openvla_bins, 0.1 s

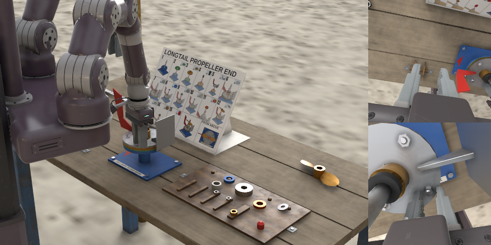R -141 61 1872, 0 91 42, 56 34 -76, 24. L -242 -250 2059, 0 91 42, 71 30 -64, 30. Base. Camera 945, 0 -91 -42

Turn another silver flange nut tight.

129 128 128 128 112 121 78 128 128 128 128 128 128 82 128 128 128
